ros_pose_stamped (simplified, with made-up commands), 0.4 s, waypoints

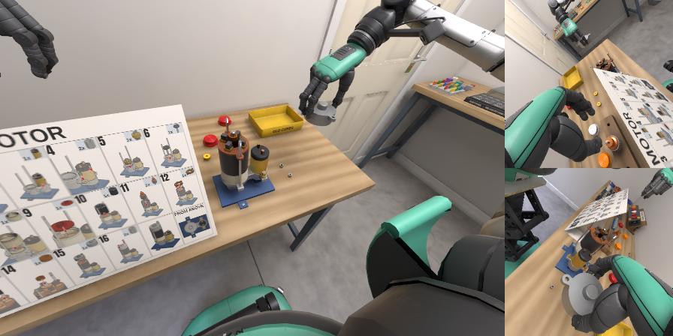R 429 -358 213, 0 1 -100, 0 100 1, 66, tips 15 7 124, 24 88 125, 6 87 125, -10 42 56, -22 42 51. L 495 163 327, 1 0 -100, -1 100 0, 36, tips 15 -21 124, 24 -73 125, 6 -72 125, -10 -40 66, -22 -39 59. Base. Camera 136 -33 422, 60 -30 -74, -39 -92 5
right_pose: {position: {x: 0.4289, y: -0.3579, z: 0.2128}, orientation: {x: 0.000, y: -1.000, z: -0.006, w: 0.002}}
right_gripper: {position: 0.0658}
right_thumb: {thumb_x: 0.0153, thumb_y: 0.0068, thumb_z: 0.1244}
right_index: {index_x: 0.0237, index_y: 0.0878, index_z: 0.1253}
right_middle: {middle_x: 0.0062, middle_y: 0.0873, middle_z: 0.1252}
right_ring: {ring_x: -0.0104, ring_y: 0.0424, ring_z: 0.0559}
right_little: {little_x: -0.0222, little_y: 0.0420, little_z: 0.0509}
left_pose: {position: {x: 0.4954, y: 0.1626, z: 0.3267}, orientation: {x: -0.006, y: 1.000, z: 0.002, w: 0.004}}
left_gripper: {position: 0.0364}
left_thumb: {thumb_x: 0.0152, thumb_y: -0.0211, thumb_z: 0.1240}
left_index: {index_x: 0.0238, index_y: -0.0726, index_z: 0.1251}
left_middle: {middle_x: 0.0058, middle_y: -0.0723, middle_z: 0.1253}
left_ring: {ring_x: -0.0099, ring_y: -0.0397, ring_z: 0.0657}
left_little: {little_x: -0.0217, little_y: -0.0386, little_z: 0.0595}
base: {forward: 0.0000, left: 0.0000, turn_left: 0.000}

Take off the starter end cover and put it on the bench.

right_pose: {position: {x: 0.4281, y: -0.3902, z: 0.0800}, orientation: {x: 0.000, y: -1.000, z: -0.002, w: 0.002}}
right_gripper: {position: 0.0509}
right_thumb: {thumb_x: 0.0160, thumb_y: 0.0248, thumb_z: 0.1233}
right_index: {index_x: 0.0228, index_y: 0.0783, index_z: 0.1252}
right_middle: {middle_x: 0.0062, middle_y: 0.0779, middle_z: 0.1242}
right_ring: {ring_x: -0.0107, ring_y: 0.0426, ring_z: 0.0558}
right_little: {little_x: -0.0218, little_y: 0.0421, little_z: 0.0507}
left_pose: {position: {x: 0.4953, y: 0.1631, z: 0.3267}, orientation: {x: -0.006, y: 1.000, z: 0.002, w: 0.004}}
left_gripper: {position: 0.0368}
left_thumb: {thumb_x: 0.0152, thumb_y: -0.0205, thumb_z: 0.1244}
left_index: {index_x: 0.0238, index_y: -0.0721, index_z: 0.1252}
left_middle: {middle_x: 0.0058, middle_y: -0.0725, middle_z: 0.1254}
left_ring: {ring_x: -0.0100, ring_y: -0.0398, ring_z: 0.0659}
left_little: {little_x: -0.0213, little_y: -0.0388, little_z: 0.0603}
base: {forward: -0.0001, left: -0.0001, turn_left: 0.000}
